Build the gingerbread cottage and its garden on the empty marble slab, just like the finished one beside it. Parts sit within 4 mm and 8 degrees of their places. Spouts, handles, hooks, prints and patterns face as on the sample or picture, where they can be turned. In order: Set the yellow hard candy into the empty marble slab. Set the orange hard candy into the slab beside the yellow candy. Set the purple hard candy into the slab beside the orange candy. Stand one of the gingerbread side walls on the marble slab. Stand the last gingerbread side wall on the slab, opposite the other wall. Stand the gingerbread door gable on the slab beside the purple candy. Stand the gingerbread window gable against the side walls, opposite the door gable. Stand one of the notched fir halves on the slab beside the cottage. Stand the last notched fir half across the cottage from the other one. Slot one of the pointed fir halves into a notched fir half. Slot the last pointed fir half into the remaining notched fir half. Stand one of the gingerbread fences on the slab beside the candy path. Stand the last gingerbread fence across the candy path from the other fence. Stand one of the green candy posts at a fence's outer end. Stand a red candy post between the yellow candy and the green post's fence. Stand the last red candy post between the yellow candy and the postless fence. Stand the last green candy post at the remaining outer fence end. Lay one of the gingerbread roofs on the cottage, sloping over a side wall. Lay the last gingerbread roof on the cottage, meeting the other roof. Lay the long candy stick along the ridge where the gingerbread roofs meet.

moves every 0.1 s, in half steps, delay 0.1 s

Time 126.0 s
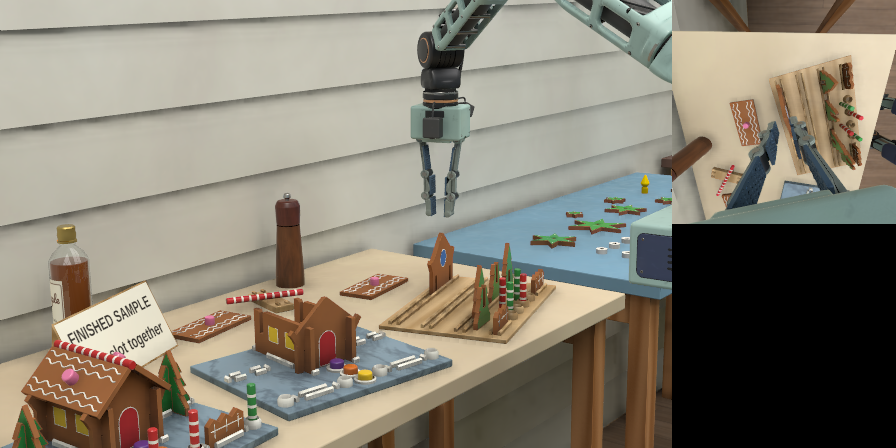C513 R545594719499600501590501456022e574487644

hold
R501514498
R501530498501500498500
R501544498
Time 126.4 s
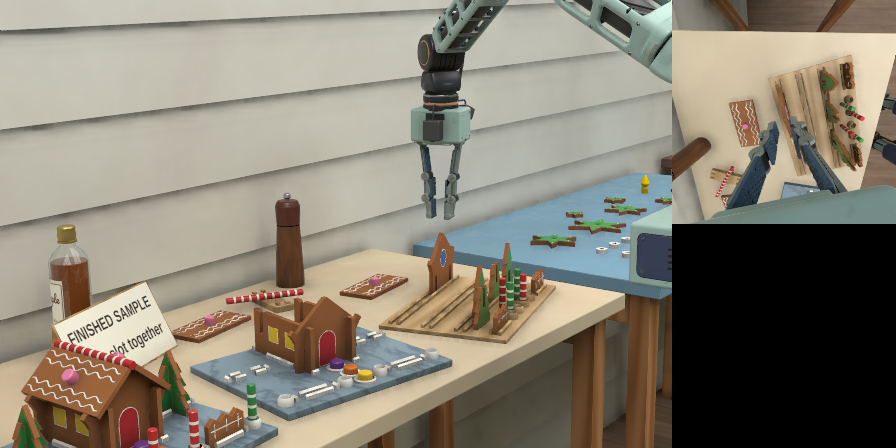C513 R546596719499600501590501456022e574487644

R501548498
R501548498
R500544500
R499530502
